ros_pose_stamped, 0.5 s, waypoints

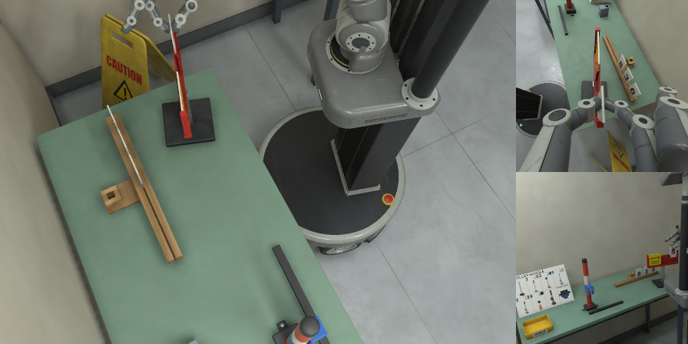R 507 -99 320, 13 61 -78, 99 -10 9, 0, tips 0 -11 175, 30 103 174, 0 9 177, -30 95 176. Base. Camera 483 737 1310, -10 -39 -92, -98 20 2
pose: {position: {x: 0.5067, y: -0.0988, z: 0.3198}, orientation: {x: -0.690, y: -0.644, z: -0.272, w: 0.188}}
gripper: {position: 0.0000}
thumb: {thumb_x: 0.0000, thumb_y: -0.0107, thumb_z: 0.1746}
index: {index_x: 0.0303, index_y: 0.1028, index_z: 0.1735}
middle: {middle_x: 0.0000, middle_y: 0.0091, middle_z: 0.1771}
ring: {ring_x: -0.0303, ring_y: 0.0952, ring_z: 0.1755}
base: {forward: 0.0000, left: 0.0000, turn_left: 0.000}

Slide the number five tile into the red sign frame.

pose: {position: {x: 0.5064, y: -0.0989, z: 0.2735}, orientation: {x: -0.691, y: -0.643, z: -0.272, w: 0.187}}
gripper: {position: 0.0014}
thumb: {thumb_x: 0.0000, thumb_y: -0.0142, thumb_z: 0.1749}
index: {index_x: 0.0303, index_y: 0.1030, index_z: 0.1729}
middle: {middle_x: 0.0000, middle_y: 0.0122, middle_z: 0.1774}
ring: {ring_x: -0.0303, ring_y: 0.0947, ring_z: 0.1751}
base: {forward: 0.0002, left: 0.0000, turn_left: 0.000}
